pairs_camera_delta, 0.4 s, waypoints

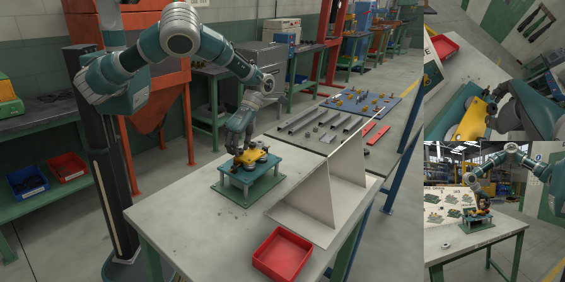R 93 28 853, 2 88 47, -73 34 -60, 36, tips 15 21 124, 24 72 125, 6 72 125, -10 40 66, -22 39 59. Base. Camera 566, -3 -89 -46

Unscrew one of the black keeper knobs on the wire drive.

position x=-1 y=-1 z=+3 rotation rx=-0.1 ry=-0.2 rz=+0.0 grip=+1 thumb thumb_x=+0 thumb_y=+0 thumb_z=+0 middle middle_x=+0 middle_y=+1 middle_z=+0 ring ring_x=+0 ring_y=+0 ring_z=+0 little little_x=+0 little_y=+0 little_z=+0 | base forward=+0 left=+0 turn_left=+0.0
